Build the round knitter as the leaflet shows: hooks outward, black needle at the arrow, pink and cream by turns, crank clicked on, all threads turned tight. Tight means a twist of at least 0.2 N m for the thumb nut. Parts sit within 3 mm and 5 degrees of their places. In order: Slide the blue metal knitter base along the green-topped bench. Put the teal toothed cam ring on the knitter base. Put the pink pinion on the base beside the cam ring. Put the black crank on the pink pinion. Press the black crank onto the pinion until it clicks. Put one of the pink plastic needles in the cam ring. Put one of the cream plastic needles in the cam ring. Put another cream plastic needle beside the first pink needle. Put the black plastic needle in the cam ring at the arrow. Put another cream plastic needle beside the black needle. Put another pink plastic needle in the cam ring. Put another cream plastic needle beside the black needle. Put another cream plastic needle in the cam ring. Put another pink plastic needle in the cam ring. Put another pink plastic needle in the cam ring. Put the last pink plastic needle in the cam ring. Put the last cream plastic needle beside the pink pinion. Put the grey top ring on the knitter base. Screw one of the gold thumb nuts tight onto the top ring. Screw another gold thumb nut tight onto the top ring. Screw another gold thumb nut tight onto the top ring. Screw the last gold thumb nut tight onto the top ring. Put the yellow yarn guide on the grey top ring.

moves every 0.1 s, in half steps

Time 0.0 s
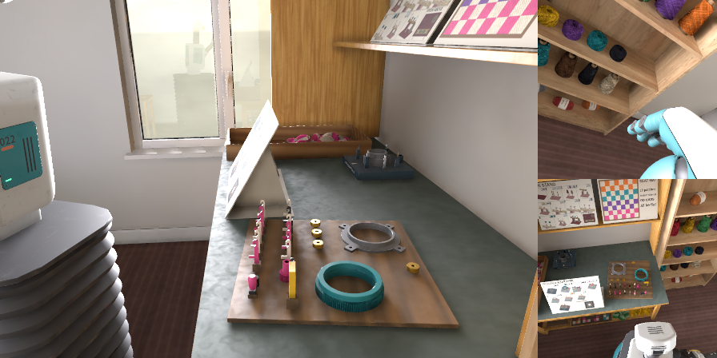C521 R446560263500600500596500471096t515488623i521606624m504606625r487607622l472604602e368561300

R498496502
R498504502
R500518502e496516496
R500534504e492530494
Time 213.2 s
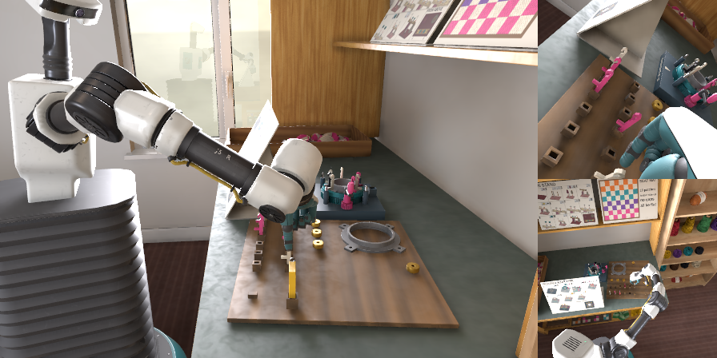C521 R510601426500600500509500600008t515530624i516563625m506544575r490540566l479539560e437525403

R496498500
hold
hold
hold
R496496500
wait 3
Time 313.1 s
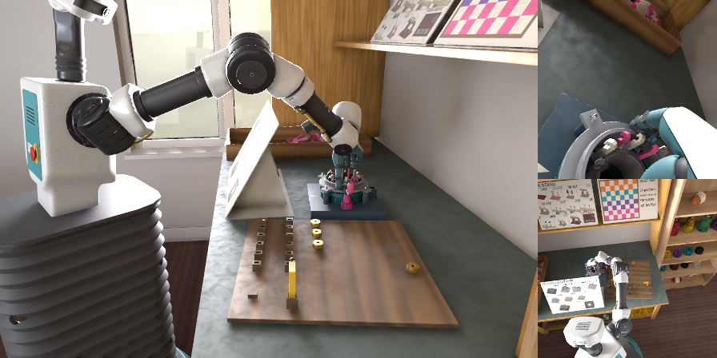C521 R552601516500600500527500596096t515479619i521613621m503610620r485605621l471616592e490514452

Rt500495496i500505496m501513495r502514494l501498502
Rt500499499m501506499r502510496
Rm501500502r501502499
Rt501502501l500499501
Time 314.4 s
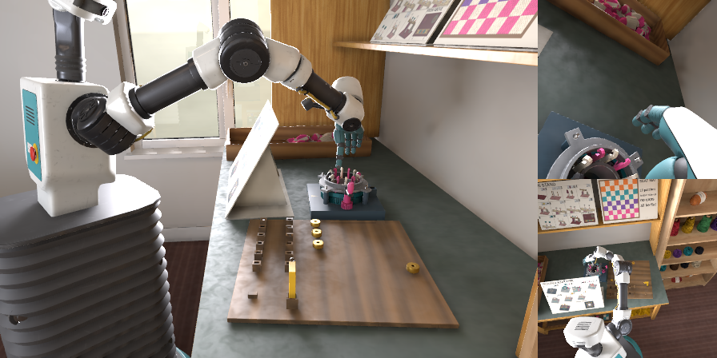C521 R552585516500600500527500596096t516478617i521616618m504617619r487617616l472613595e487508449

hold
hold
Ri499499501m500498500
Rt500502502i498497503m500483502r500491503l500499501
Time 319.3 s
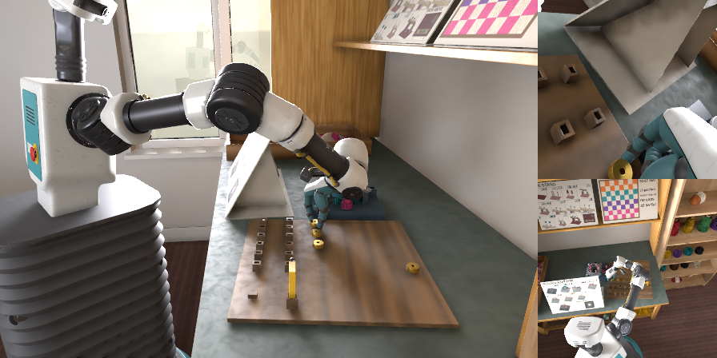C521 R529615476500600500455500589009t515530624i515566626m506544569r490540561l479540555e486527420

R496490500
R496466500m500500497r500501497l500500498
R496436500
R498402500t501510498m500500497r500501498l500501498
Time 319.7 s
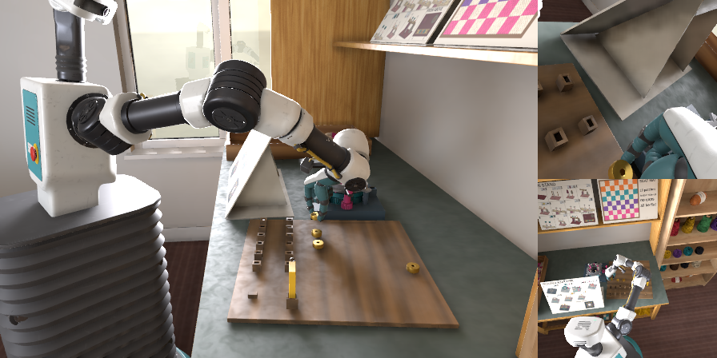C521 R529610476500600500455500589009t515530624i515565625m507544566r490540558l479540553e485526418

R498382502
R504376516500496500500
R510390535500488500500t501511497i502489497m500501498r500501499l500501499
R524426570498478502500t501512497i502488497
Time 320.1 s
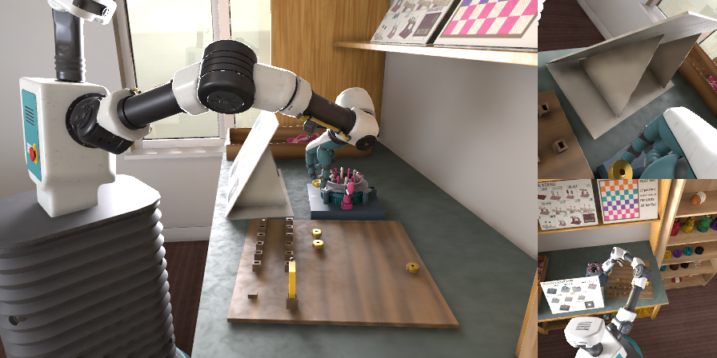C521 R531586480500600500451500587009t515530625i515565625m507544563r490541557l478541552e482518419

R535468599498470500500l500501499
R540508610498466500500r499501499
R537528601502468500500t501513497i501487497
R523546564502480500500r499501499
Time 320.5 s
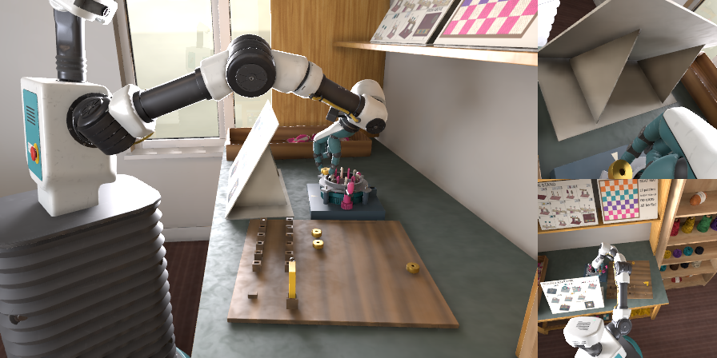C521 R539588500499600499434500575009t515530625i515565626m507545563r490542556l478542551e490515449

R507554525i502487496
R498538502t501511497i502488497
R496514496t501509497i502490497r500501500
Rt501508498i501492498
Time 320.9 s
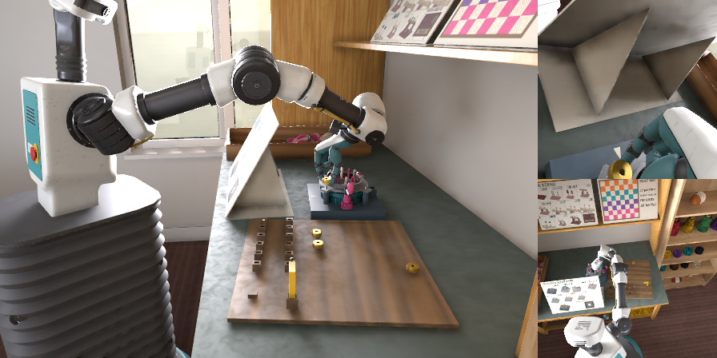C521 R540595502500600500433500574010t515530625i515565626m507545563r490543556l478542551e492520454

Rm500500501r500500501
Rt501512497i501489497
R496498500t501513496i502488496
R496502502502498498500r500501499
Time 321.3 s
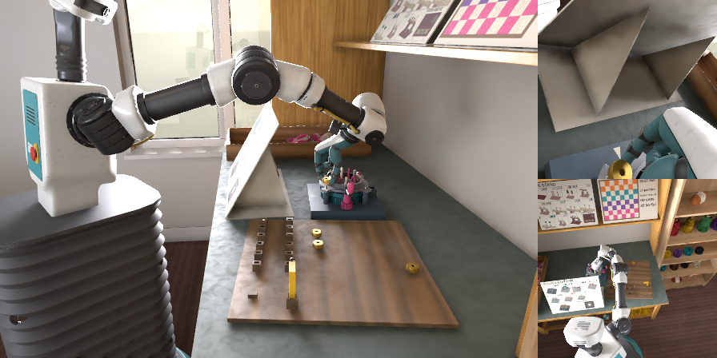C521 R540595502500600500433500574009t515530624i515565625m507544563r490543557l478542551e492520454

R496504502m500501499
R496506502
R496506500
R496506500
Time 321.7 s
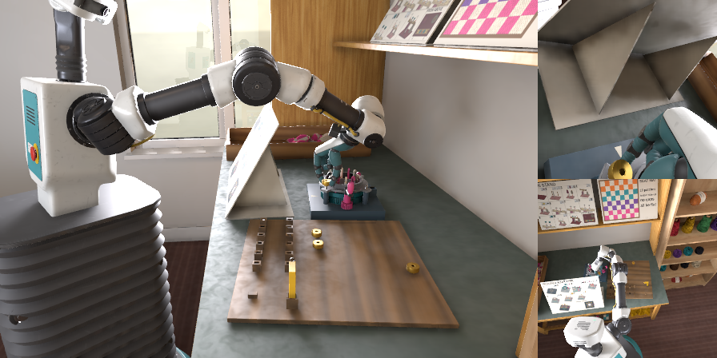C521 R540597502501600501432500573010t515530624i515565625m507545562r490543556l478541551e492521454

R496506498
R496506498
R496504500
hold
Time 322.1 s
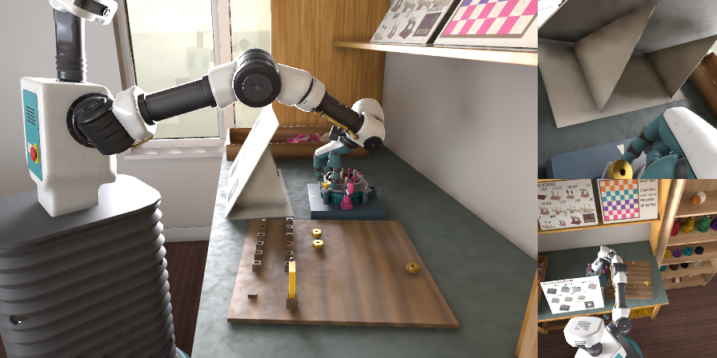C521 R540598502501600501432500573010t515530624i515564625m507545562r490543556l478541551e492521454

R496498500
R496496500
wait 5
R496496498t501508498i501493498
R494494497t500501500i500499500
Rt500498500i500502500
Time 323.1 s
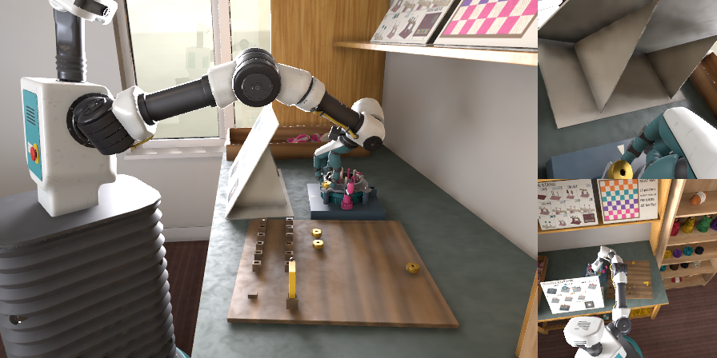C521 R539598502501600501432500573012t514528625i515566625m507545562r490543556l478541551e492521454

R494496497t500496500i500503500
R485496492i500503500
R480496482
R495494470t500498500m500499503r500498502l500499502
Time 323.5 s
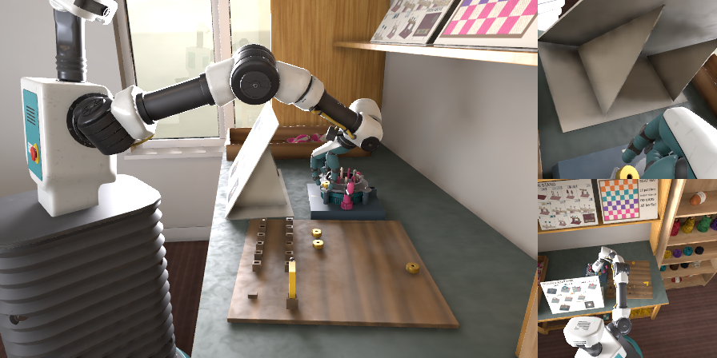C521 R537598500501600501432500573016t514525624i515569625m507545562r490543556l478541551e492519452

R516496466m500498507r500499503l500499503
R520498484498500502500t501499500m500498507r500498507l501497504
R513498509m500500506l501499505
R515498525m500500504r500499504
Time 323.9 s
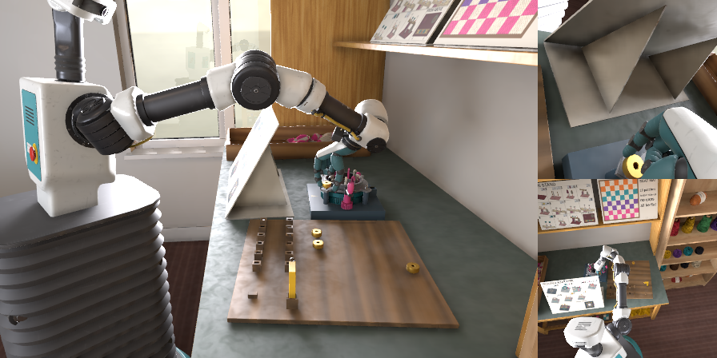C521 R540598498499600500432499573020t515524624i516575626m507544571r490541563l479539556e493522452

R523498526i499493499r500500502
R530498519i500491499l500500501
R524498514i500488498
R487498530i501487498
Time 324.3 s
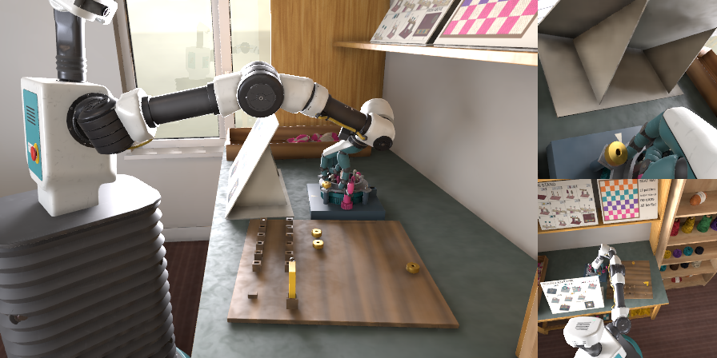C521 R545598502499600500432500573018t515524624i514571625m507543572r490541564l478539558e494528458

R449496548i501489498
R444492536
R466492506i500503501m500500501r500499501l501500501
R480496480i500505501
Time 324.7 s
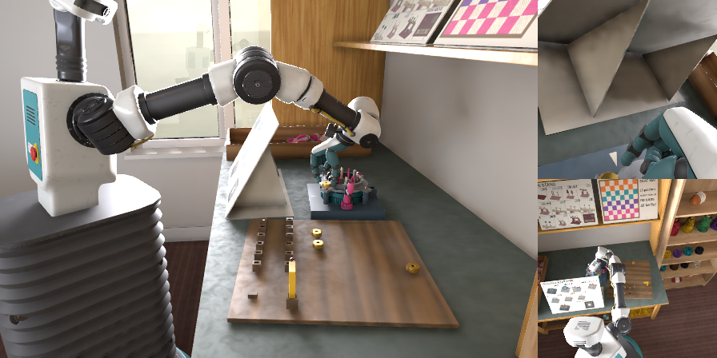C521 R538598506500600500432500573021t510518625i515565625m507543573r490540565l479539558e492520457

R475498475t505507499i500505501
R468496481t508508499
R468496485t510511499
R503496470t509514499
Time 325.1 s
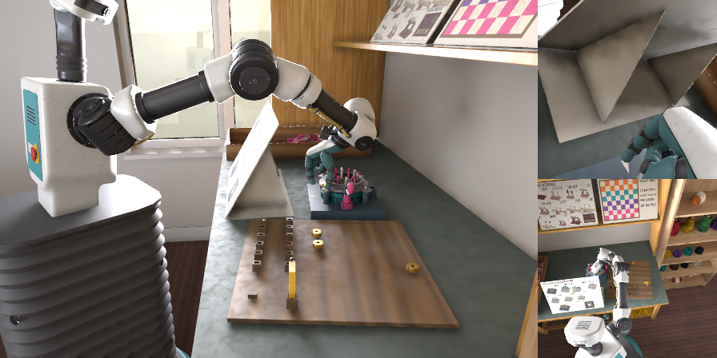C521 R533598502500600500432500573020t517521624i515569625m507543573r490540565l479539559e491517452

R541496451t505514498
R548498463t500504500
R526500495t497497501r500500501
R514498521t496495501m499500501l500500501
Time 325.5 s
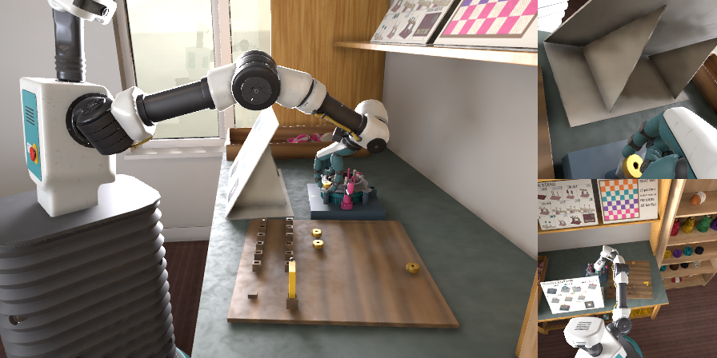C521 R540598497499600500432499573015t518528624i516574626m507543573r490540565l479539559e493522452

R521498526
R530498519i498493499
R526498513i498490499
R487498530i500489499
